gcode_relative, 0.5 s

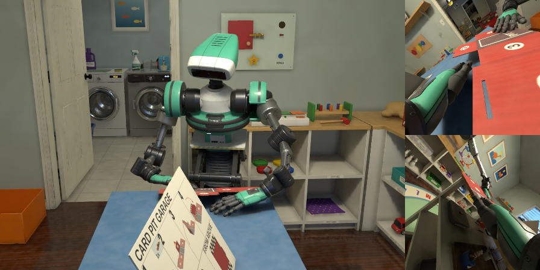R 552 -109 700, 39 42 -82, 13 86 50, 30, tips 55 104 74, 27 143 97, 4 154 102, -17 145 98, -40 120 88. L 696 146 719, 4 -29 -95, -35 89 -29, 30, tips 55 -104 75, 27 -144 97, 5 -154 101, -18 -145 97, -39 -121 88. Camera 1973 233 1366, -95 -16 -26, -16 99 0

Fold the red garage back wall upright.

T1 G91 G1 X-19.0 Y-4.9 Z9.2 A-3.4 B20.0 C0.5 S25.3
T1 M100 (middle) -0.7 0.8 -1.1
T1 M100 (ring) -0.2 -0.2 -1.1
T2 G91 G1 X-1.5 Y-1.3 Z5.8 A0.1 B-0.2 C-0.5 S30.0
T2 M100 (index) 0.6 -0.9 -0.8
T2 M100 (middle) -0.4 0.4 0.0
T2 M100 (ring) 1.1 0.9 0.7
